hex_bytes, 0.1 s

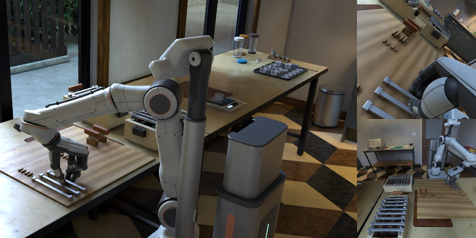R -330 836 1437, 1 100 0, 57 -1 82, 13, tips 21 50 176, 33 84 178, 9 84 178, -14 57 93, -30 56 85. Base. Camera 867, 3 38 93, 100 -8 0

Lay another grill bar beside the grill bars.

800800800800800800E3E8008008008007EC8008007EC800800800800800800800800800800
